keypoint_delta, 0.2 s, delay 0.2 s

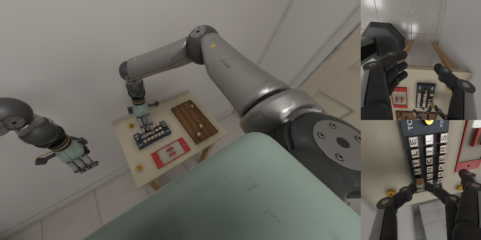R -196 614 385, -2 97 -25, 50 -21 -84, 11, tips 0 -16 144, 23 78 145, 0 13 146, -23 89 140. L -386 552 180, 0 100 0, -52 0 86, 52, tips 0 35 145, 23 -34 147, 0 -34 147, -23 -34 147. Base. Head -31 56. Camera 1501, 0 83 56, 100 0 0

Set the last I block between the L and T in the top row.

R495523498503498491494502509t500511496i500500500m500483492r500500500 L501500501503500495498500503t500499500i500500500m500500500r500500500 B500500500
